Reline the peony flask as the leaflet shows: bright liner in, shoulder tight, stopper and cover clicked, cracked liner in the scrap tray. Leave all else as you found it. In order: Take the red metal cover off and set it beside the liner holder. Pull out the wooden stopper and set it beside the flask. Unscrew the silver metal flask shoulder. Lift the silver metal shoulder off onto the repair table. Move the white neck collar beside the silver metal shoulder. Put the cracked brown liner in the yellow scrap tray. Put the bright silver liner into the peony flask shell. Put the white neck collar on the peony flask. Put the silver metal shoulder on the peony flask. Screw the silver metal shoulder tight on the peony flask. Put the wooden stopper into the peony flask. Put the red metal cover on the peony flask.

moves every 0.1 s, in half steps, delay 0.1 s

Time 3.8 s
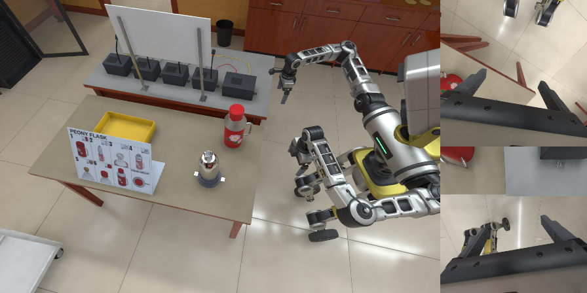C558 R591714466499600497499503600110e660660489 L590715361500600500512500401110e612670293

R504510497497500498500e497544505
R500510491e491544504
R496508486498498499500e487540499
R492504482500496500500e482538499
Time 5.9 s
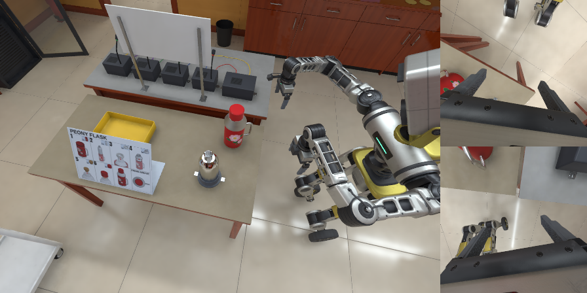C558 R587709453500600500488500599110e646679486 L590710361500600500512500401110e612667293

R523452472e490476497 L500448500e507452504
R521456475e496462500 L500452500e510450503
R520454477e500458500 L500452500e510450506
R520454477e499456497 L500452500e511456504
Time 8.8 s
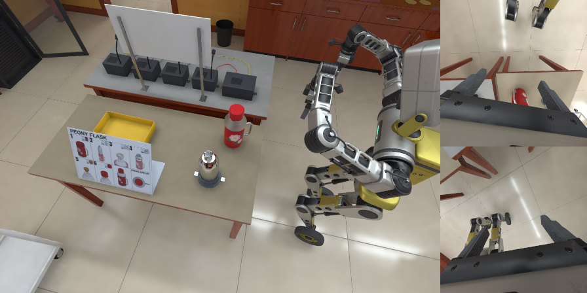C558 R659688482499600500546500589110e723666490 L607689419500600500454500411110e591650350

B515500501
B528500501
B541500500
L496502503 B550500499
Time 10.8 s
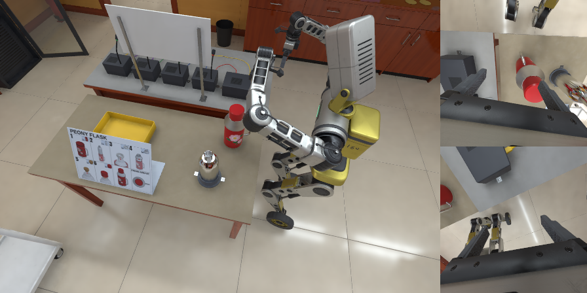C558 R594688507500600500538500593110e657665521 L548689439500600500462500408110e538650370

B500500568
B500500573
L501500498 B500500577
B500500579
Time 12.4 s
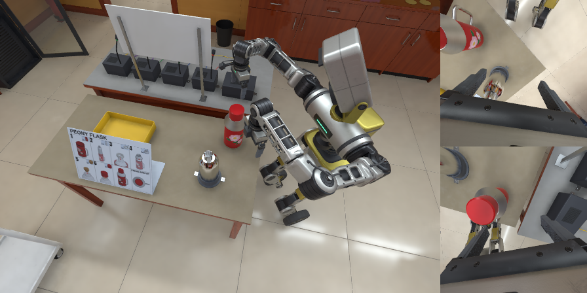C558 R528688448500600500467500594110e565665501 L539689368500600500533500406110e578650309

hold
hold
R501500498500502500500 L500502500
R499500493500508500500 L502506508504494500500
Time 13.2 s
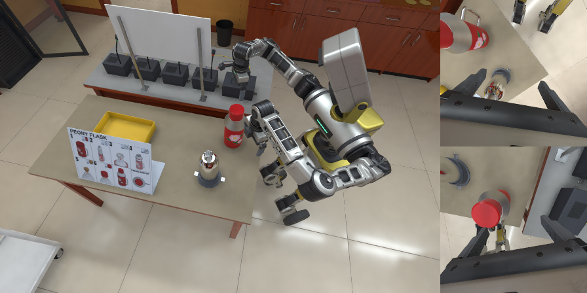C558 R527689444500600500482500598110e563665499 L540692372499600508542508409110e577653308

R499520433500572500500 L518564563540454497500
R498520442500564500500 L518566565544452495500
R498518455498552499490 L516566566546454491500
R499514472497536501500 L517566567546456487500
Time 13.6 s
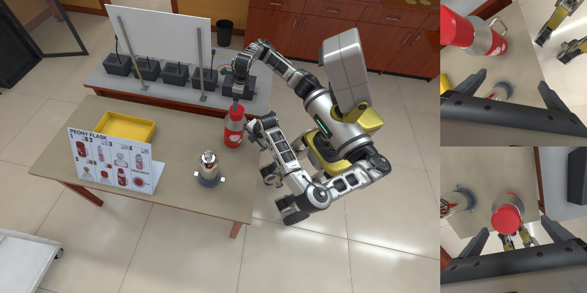C558 R527692431500600500530500595110e555662492 L543705385493594535569530434110e578665301

R499512486499522502500e497494496 L517566564548456483460
R500506496500510500500 L517564564547458481460
L517562564548462479460
R500500500 L517562564549466474466
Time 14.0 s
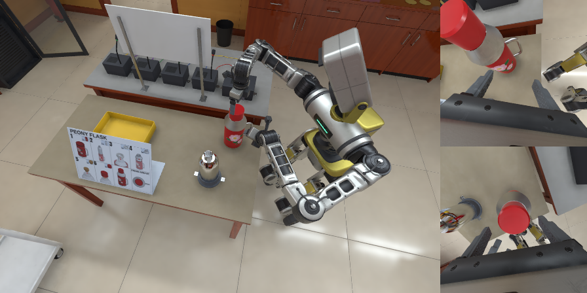C558 R527695427500600500548500588100e554661491 L547719399487578561589537472070e579682298

L518564563550468473500
L516562562548470472500
L516556557546474471500
L512548548540480474500
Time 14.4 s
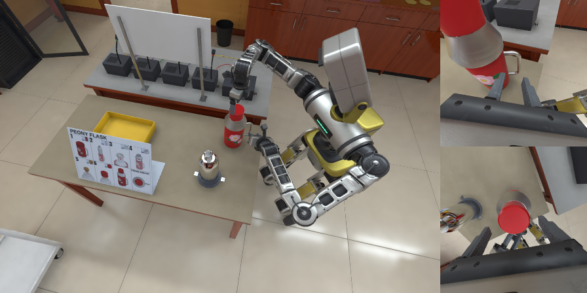C558 R527695427500600500548500588100e554661491 L551733413483554582597522506036e585704300

L508538539532486479500
L505526528521492487500
L502516517512494491500
hold
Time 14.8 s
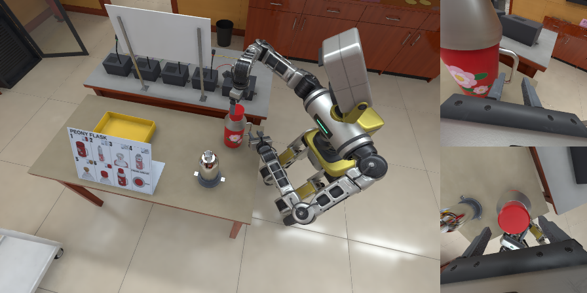C558 R527695427500600500548500588100e554662491 L553741422481536591598502520036e592719305

hold
L500500500
hold
hold
R500508500 L498502508502502501500
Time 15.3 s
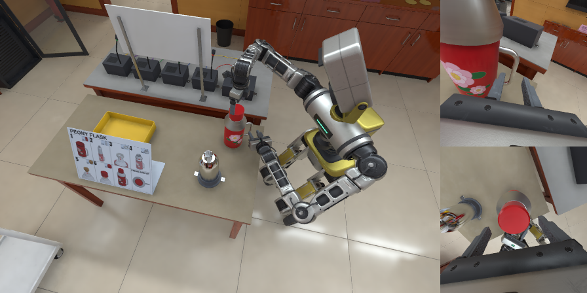C558 R527695427500600500548500588100e554662491 L553742423480535592598500522036e593720306

R500520500 L496506519502504501500
R499538502 L493512533500504500500e480494528
R499552502 L492516543500504500500
R500554500 L491518545
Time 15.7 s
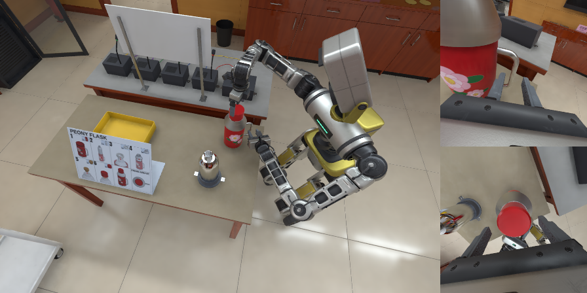C558 R527699427500600500548500588100e554663491 L552743427482534592598500519036e590719310

R500546500 L493518542
R500534500 L494512531
R500522500 L496506519
L498504508
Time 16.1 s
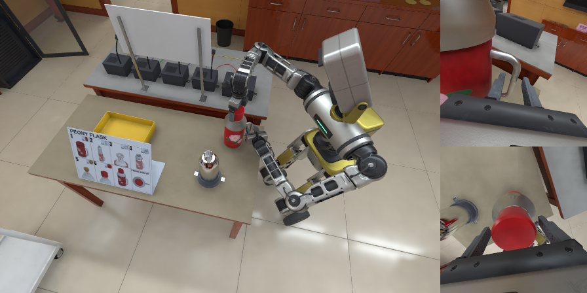C558 R527709427500600500548500588100e555667493 L551746436483534592598500518036e588720318

hold
L500500500
R500500500 L500498500500500500464
hold
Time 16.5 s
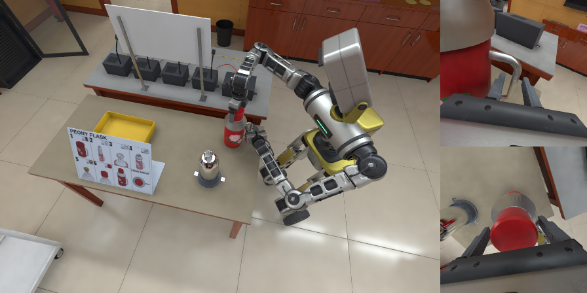C558 R527710427500600500548500588100e555667493 L550747437483534592598500518036e588721320

hold
L500500500
R500500500500500500460
hold
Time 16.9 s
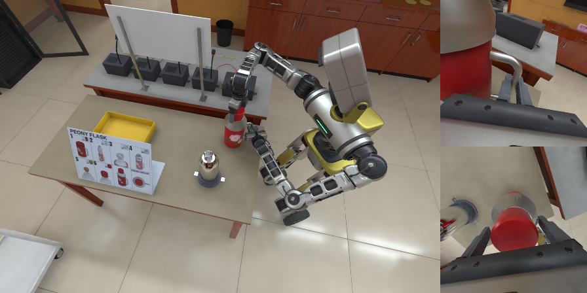C558 R527711427500600500548500588100e555667493 L550747437483534592598500518012e588721320

hold
hold
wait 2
R500494500
R500490500
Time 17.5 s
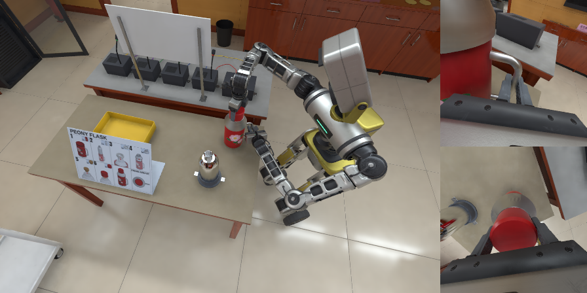C558 R527711427500600500548500588074e555667493 L550747437482534592598500519012e588721320

R500484500
R500476500
R500462500
R500452500
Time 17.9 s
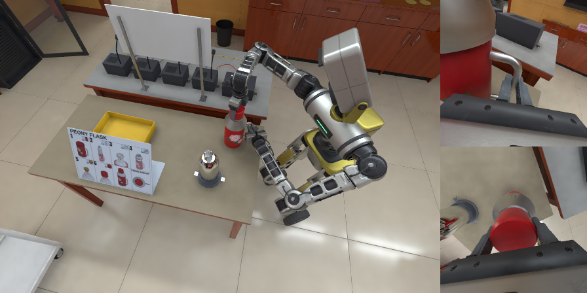C558 R527707427500600500548500588074e555666492 L550747437483534592598500518012e588721320

R500456500
R500470500
R500484500
hold
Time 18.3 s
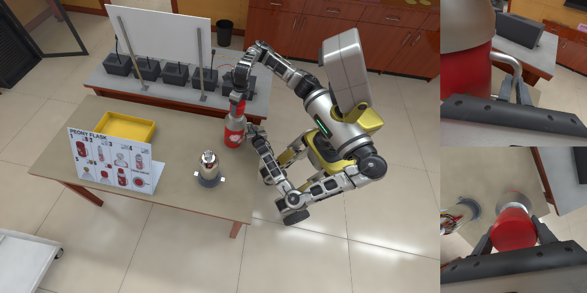C558 R527698427500600500548500588074e554664491 L550747437483534592598500518012e588721320

R500500500
hold
R501500498
R500500488
R499498474e486488483
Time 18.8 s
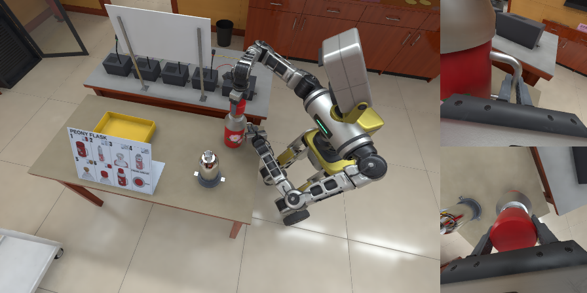C558 R527698427500600500548500588074e554663491 L550747437483534592598500518012e588721320

R496498450e472482464
R497498427e461478446
R496508408
R495516399
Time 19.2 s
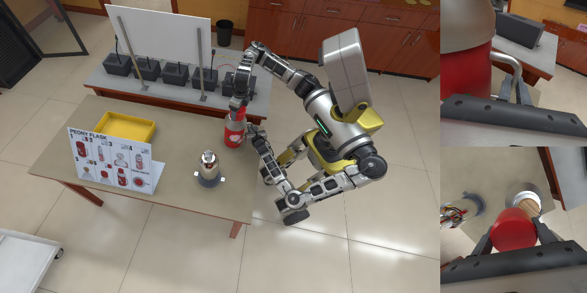C558 R526698414500600500548500588074e548660483 L550747437483534592598500518012e588721320

R496530397
R497542402
R498556409
R495566415
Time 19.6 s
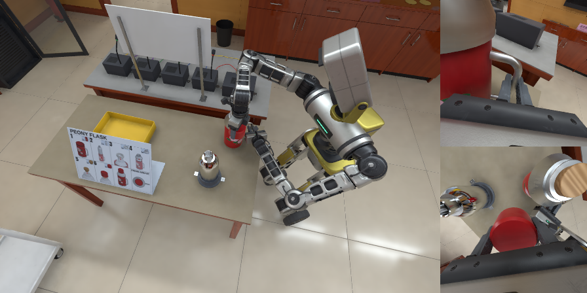C558 R526705393500600500548500588074e538659465 L550747437483534592598500518012e588720320

R495572419
R496576425e484524429
R497578427e489526430
R496580429e492540429
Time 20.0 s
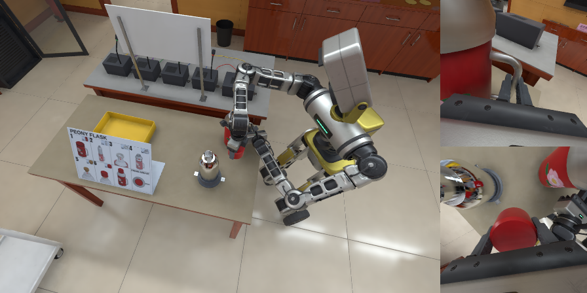C558 R525721375500600500548500588074e534665449 L550747437483534592598500518012e588721320

R495582431e496544434
R497584432e502544430
R496584434e507544430
R496586434
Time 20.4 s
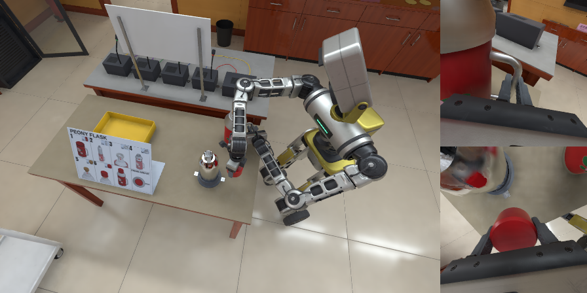C558 R525739360501600500548500588074e533673433 L550747437483534592598500518012e588720320

R495586435
R496586438
R495580447
R497574457
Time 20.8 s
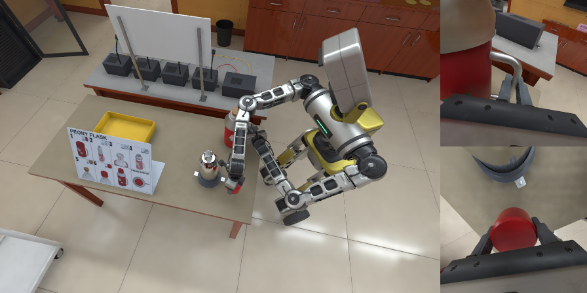C558 R524757346501600500548500588074e537684417 L550747437483534592598500518012e588721320

R498562471
R497552485
R497536496
R498522499500500500526
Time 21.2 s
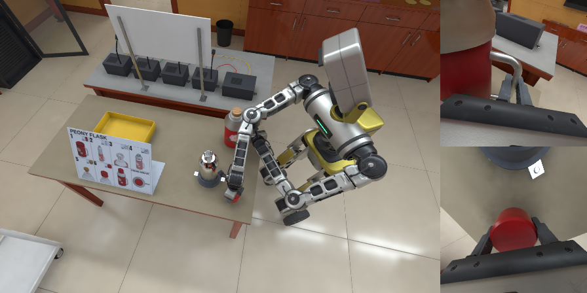C558 R524770341500600500548500588074e543693407 L550747437483534592598500518012e588721320

R500510500
hold
hold
hold
hold
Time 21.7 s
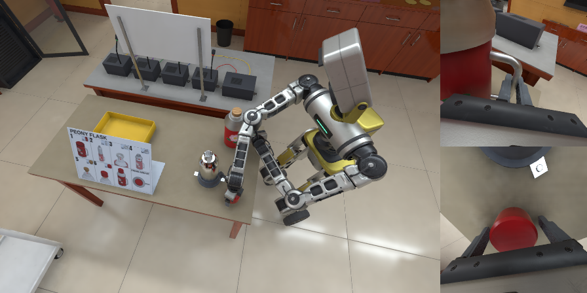C558 R524771341500600500548500588100e544695407 L550747437483534592598500518012e588721320

R497488501e496486500
R499474502
R500454500
R500442500
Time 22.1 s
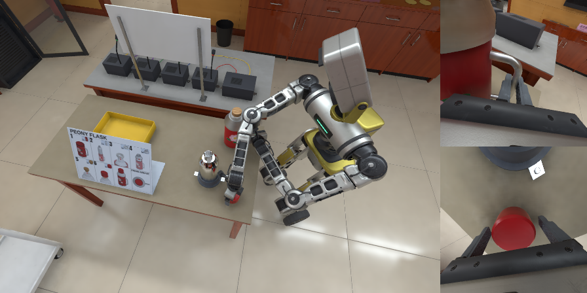C558 R523768341500600500548500588100e543692407 L550747437483534592598500518012e588720320

R498442503
R500450512
R503444527
R502434542500502500500e474456554
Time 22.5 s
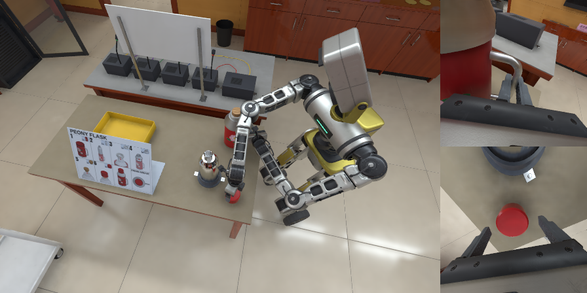C558 R523756343500600500548500588100e539686411 L550747437483534592598500518012e588720320

R503424557500504500500e473450561
R503420564e478452572
R502418570500502500500e481456574
R503420573501504498500e489456577
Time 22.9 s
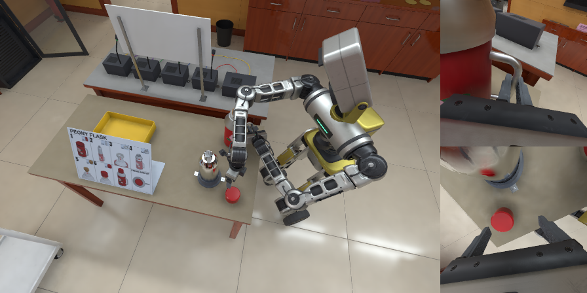C558 R524739355499600499549501587100e534676424 L550747437483534592598500518012e588720320

R504422575501504498500e495458575
R504426578e500464578
R503428580501502498500e505468581
R503432584503504499475e511466582
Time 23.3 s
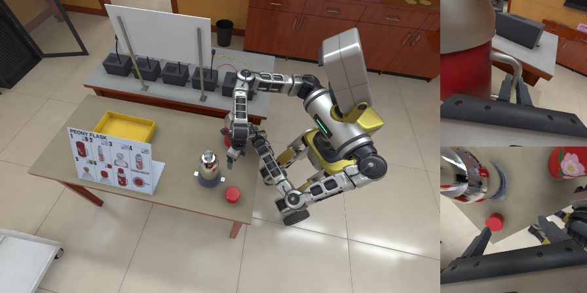C558 R525722372500600499551501586100e533667441 L550747437483534592598500518012e588720320

R504436587503504499500
R503440589501504498500
R504444592
R505448594501502498500
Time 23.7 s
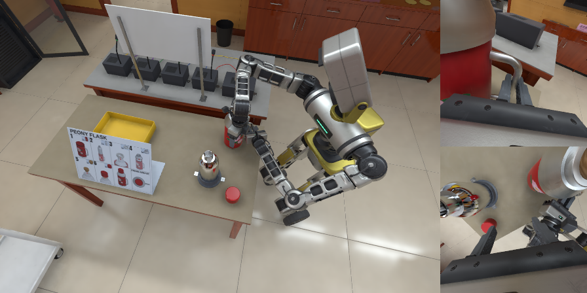C558 R526709390500600499554501584075e536661459 L550747437483534592598500518012e588720320

R503456598501502498500
R503464600501504498500
R504476599
R503486593502502501500
